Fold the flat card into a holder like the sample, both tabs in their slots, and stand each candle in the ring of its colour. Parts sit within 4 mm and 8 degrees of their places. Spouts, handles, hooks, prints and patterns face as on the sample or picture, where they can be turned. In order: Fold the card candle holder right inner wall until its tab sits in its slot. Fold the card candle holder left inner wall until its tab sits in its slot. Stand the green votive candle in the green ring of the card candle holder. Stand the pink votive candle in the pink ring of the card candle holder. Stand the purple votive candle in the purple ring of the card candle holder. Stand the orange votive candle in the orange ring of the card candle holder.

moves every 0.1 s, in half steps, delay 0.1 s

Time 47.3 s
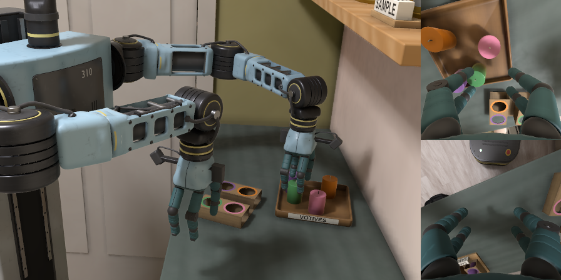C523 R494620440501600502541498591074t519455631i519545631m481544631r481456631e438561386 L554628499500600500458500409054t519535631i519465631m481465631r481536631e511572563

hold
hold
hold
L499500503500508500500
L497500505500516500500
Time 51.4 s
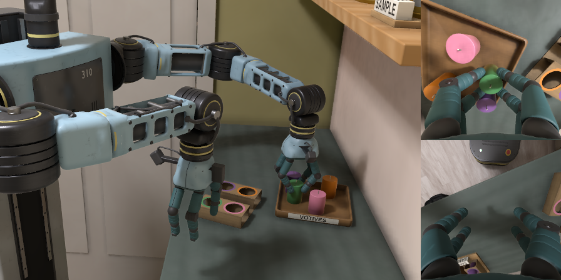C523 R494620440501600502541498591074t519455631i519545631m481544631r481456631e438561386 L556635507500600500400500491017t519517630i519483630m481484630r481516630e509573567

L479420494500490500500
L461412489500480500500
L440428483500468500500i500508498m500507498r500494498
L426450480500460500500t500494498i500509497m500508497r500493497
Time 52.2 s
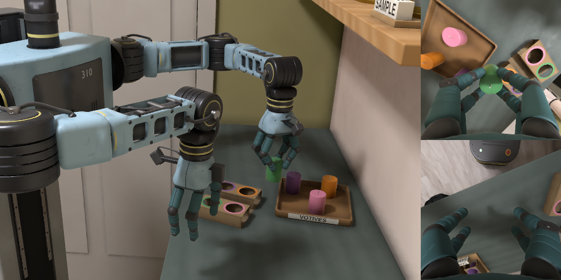C523 R494620440501600502541498591074t519455631i519545631m481544631r481456631e438561386 L537618501501600500410501456017t519516630i519483630m481484630r481516630e507569572

L412500476501452502500
L412498476501452502500
L412498476499452503500e504494494
L414500475498454501500
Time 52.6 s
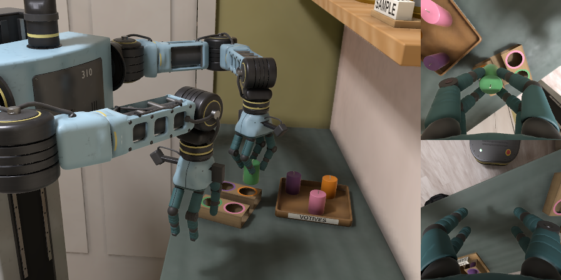C523 R494620440501600502541498591074t519455631i519545631m481544631r481456631e438561386 L523618497500600500426501432017t519516630i519483630m481484630r481516630e507569572

L414504475500454500500
L417510476501454502500
L421518477501456502500
L429526481501460502500
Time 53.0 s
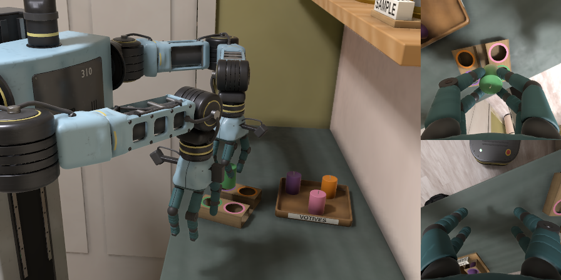C523 R494620439501600502541498591074t519455631i519545631m481544631r481456631e438561386 L509620493500600500447501415017t519516630i519483630m481484630r481516630e508569569

L448534487500472500500
L468538493498484501500
L486528496t500495499i500508497m500507498r500494498
Lt500496499i500506498m500505499r500496499
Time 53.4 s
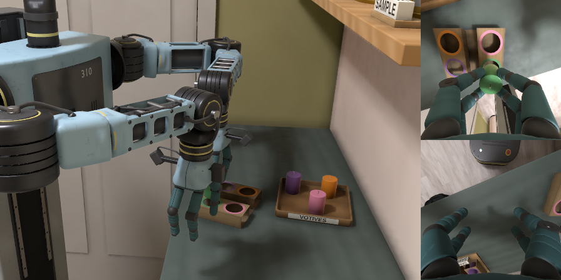C523 R494620439501600502541498591074t519455631i519545631m481544631r481456631e438561386 L503626491500600500458500409017t519517630i519483630m481484630r481516630e509571567

L497504499500498500500
hold
hold
hold
L500502500
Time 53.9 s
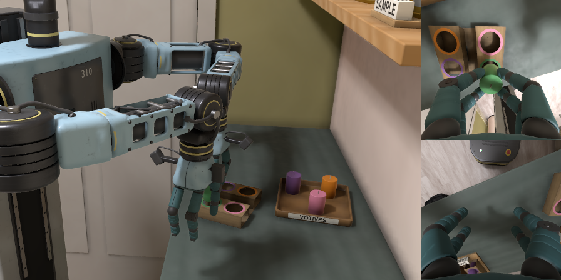C523 R494620439501600502541498591074t519455631i519545631m481544631r481456631e438561386 L503627491500600500459500409017t519517630i519483630m481484630r481517630e509571567

L501508502
L501518502
L499526503
L498532501
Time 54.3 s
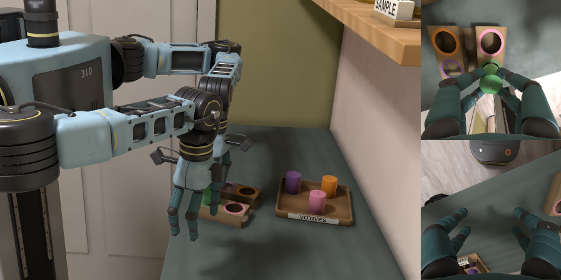C523 R494620439501600502541498591074t519455631i519545631m481544631r481456631e438561386 L503629491500600500459500409017t519517630i519483630m481484630r481517630e509572567

L497536499
L497534499
L498530501
L498520501
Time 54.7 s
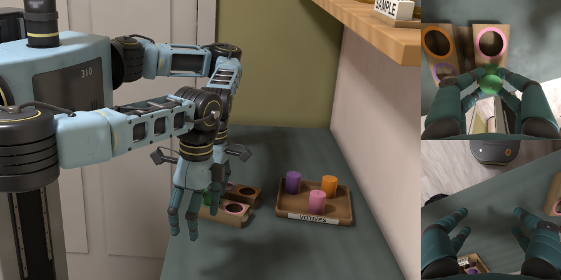C523 R494620439501600502541498591074t519455631i519545631m481544631r481456631e438561386 L503635491500600500459500409017t519517630i519483630m481484630r481517630e509575567

hold
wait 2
Lt500497499i500505499m500504499r500497499
L498496501t500499500i500502500m500501500r500499500
L498494501t500501500i500499500m500499500r500501500
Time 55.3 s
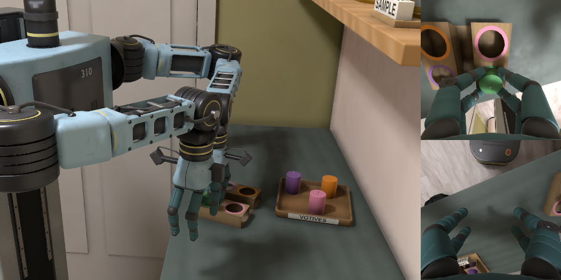C523 R494620439501600502541498591074t519455631i519545631m481544631r481456631e438561386 L503637491500600500459500409018t519517630i519483630m481483630r481517630e509575567

L498486501t500503500i500497500m500497500r500503500
L497466499t500505500i500495500m500495500r500505500
L504446499t500518500i500482500m500481500r500519500
L534440500i500481500m500481500
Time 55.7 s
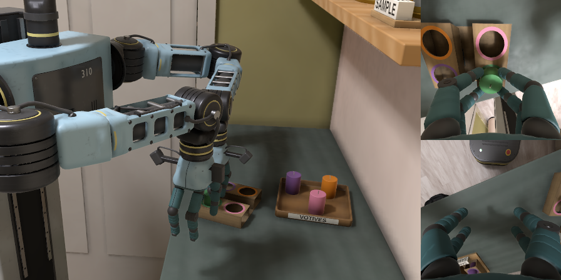C523 R494620440501600502541498591074t519455631i519545631m481544631r481456631e438561386 L503633491500600500459500409025t519521630i519479631m481480631r481520630e509574567

L568446503t500512500i500487500m500487500r500513500
L598466504e501482497
L615482505i500499500e504484492
L623494505
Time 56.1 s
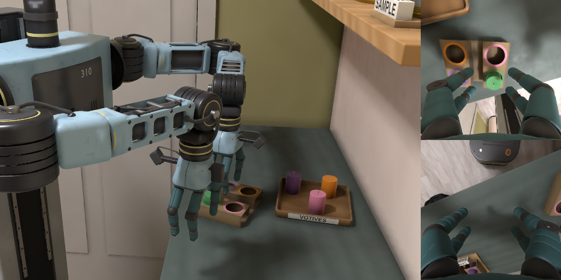C523 R494620439501600502541498591074t519455631i519545631m481544631r481456631e438561386 L515625492500600500459500409055t519535631i519464631m481465631r481535630e509570568

L625496504
L626498506
L626498506
L626500506
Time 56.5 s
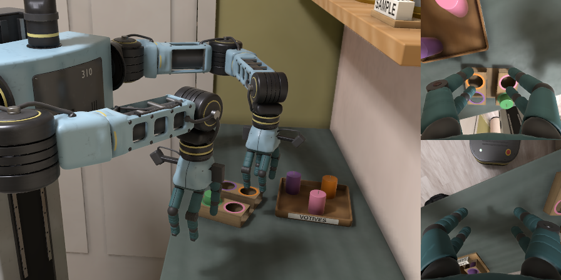C523 R494620440501600501541498591074t519455631i519545631m481544631r481456631e438561386 L536625493499600500459500409055t519535631i519464631m481465631r481535630e510570564

L623500505
L617504505
L604508504
L579516504
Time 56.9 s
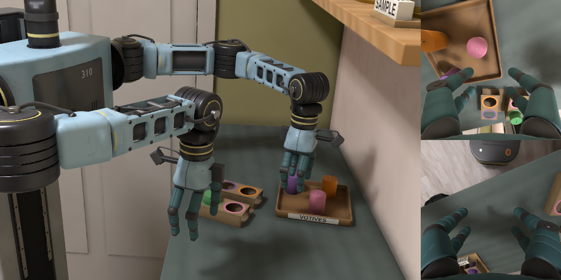C523 R494620440501600501541498591074t519455631i519545631m481544631r481456631e438561386 L557625494499600500459499409055t519535631i519464631m481465631r481535630e513570555

L551522503
L526518502
L511510501
hold
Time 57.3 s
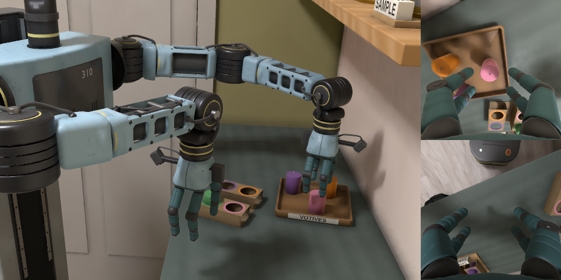C523 R494620440501600501541498591074t519455631i519545631m481544631r481456631e438561386 L566628494499600500459500409055t519535631i519464631m481465631r481535630e514571550

hold
hold
L497518499t500494500i500506500m500506500r500494500
L498536501t500488500i500512500m500512500r500488500
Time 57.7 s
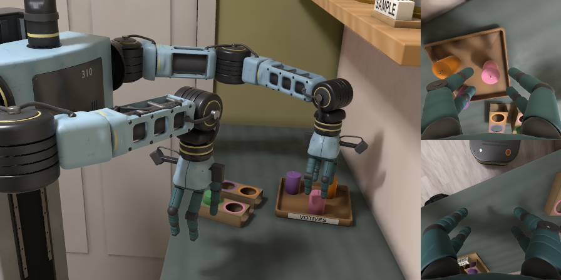C523 R494620440501600502541498591074t519455631i519545631m481544631r481456631e438561386 L567629494500600500459500409053t519535631i519465631m481465631r481535630e514572550

L496542501t500488500i500512500m500512500
L496536501t500488500i500512500m500512500r500489500
L496522501t500489500i500512500m500512500r500489500
Lt500489500i500512500m500512500r500489500
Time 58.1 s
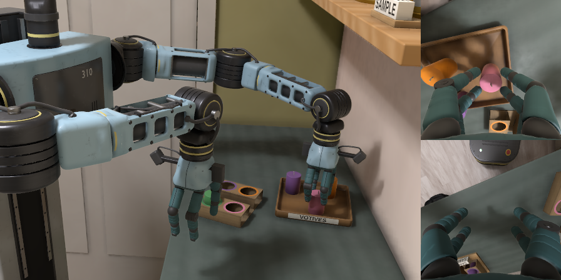C523 R494620440501600502541498591074t519455631i519545631m481544631r481456631e438561386 L567635494500600500459500409025t519520631i519479631m481479631r481522631e514574550

Lt500499500i500502500m500502500r500499500
Lt500497499i500505498m500506498r500496499
L497500499t500494497i500510495m500510495r500491496
L497496499i500510496m500510496
L497472499t500496499i500506498m500507498r500494498
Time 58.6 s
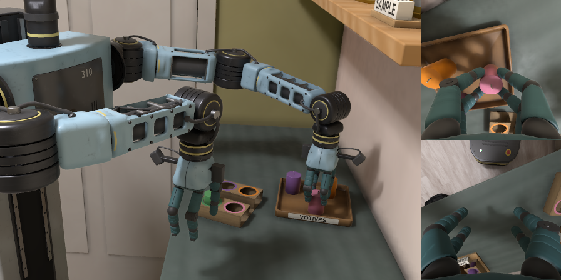C523 R494620440501600502541498591074t519455631i519545631m481544631r481456631e438561386 L567636494500600500459500409016t519516630i519484630m481484630r481517630e514574550

L493442498m500506498
L473416496t499496499
L446406490
L411424484
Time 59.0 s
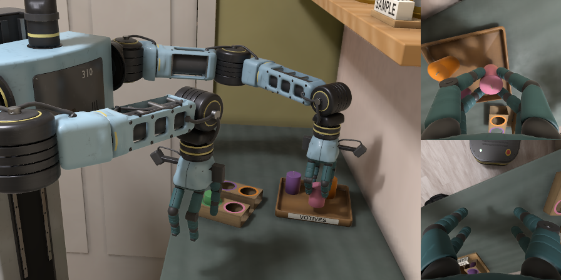C523 R494620440501600502541498591074t519455631i519545631m481544631r481456631e438561386 L565627494500600500459500409016t519516631i519484630m481484630r481517630e514570553

L385450482t500495498i500508497m500508497r500492497
L369474479t500494498i500509497m500510497r500491497
L360488477t500493497m500510496e491496532
L358498476i500510497r500491497e494496521
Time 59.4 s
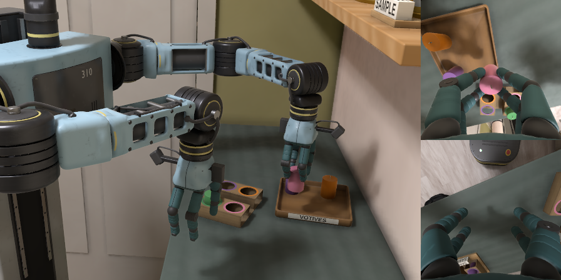C523 R494620440501600502541498591074t519455631i519545631m481544631r481456631e438561386 L546618490501600500459500409016t519516630i519484630m481484630r481517630e512569560

L360506476e496498514
L369518479
L386528480
L420538486
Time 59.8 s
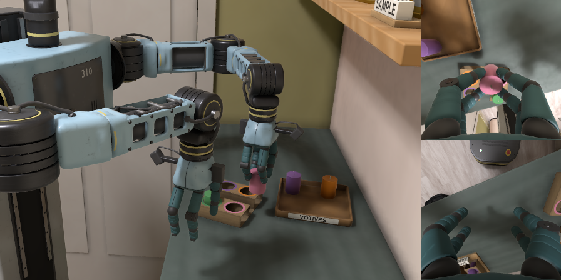C523 R494620439501600502541498591074t519455631i519545631m481544631r481456631e438561386 L524620486501600500459501409015t519516630i519484630m481484630r481517630e511569562

L453542492
L478532497
Lt500497499i500505498m500506498r500495498
hold
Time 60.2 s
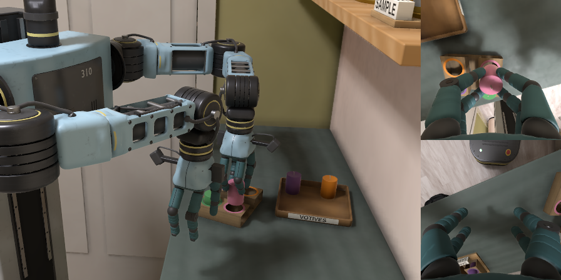C523 R494620439501600502541498591074t519455631i519545631m481544631r481456631e438561386 L516626485500600500459500409015t519516630i519484630m481484630r481517630e511571561

hold
L498498501
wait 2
L499504503
L500510506
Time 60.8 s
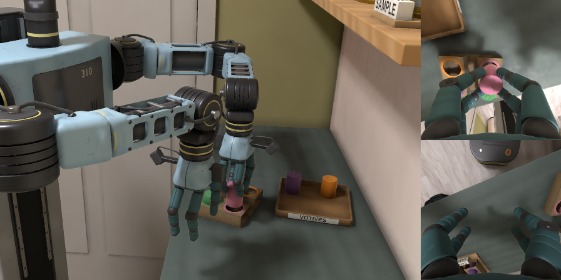C523 R494620439501600502541498591074t519455631i519545631m481544631r481456631e438561386 L516627485500600500459500409016t519516630i519484630m481484630r481517630e511571561

L500520506
L499526504
L498534501
L497538499
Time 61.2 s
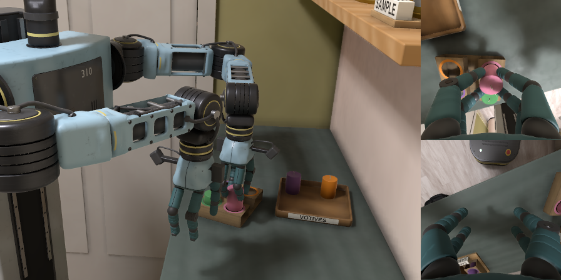C523 R494620440501600502541498591074t519455631i519545631m481544631r481456631e438561386 L517631486500600500459500409016t519516630i519484630m481484630r481517630e511573562

L497536499
L498530501
L498520501
hold
